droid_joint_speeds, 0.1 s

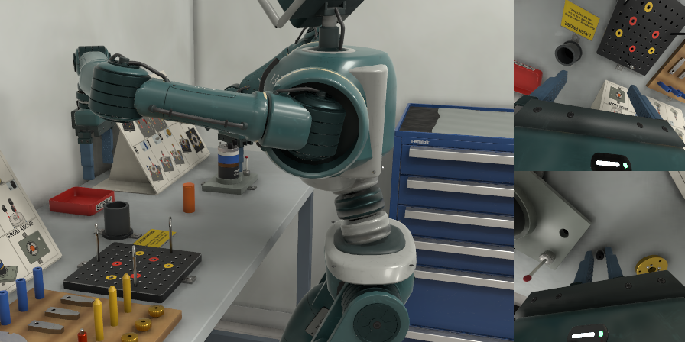R joints 17 105 -52 95 -76 56 -52, 287 -589 19, -1 0 -100, 69 -73 -1, 22. L joints 102 15 -94 82 -79 91 -113, 483 21 188, 0 0 -100, 0 100 0, 110. Torso joints 402. Base. Camera 28 1324 570, 10 -95 -28, -99 -10 1

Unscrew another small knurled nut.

[0.05, 0.29, 0.13, 0.16, 0.22, 0.18, 0.79, 0.80, 0.00, -0.01, 0.00, -0.01, 0.00, 0.00, 0.00, 0.00, 0.000, 0.000, 0.000, 0.00]
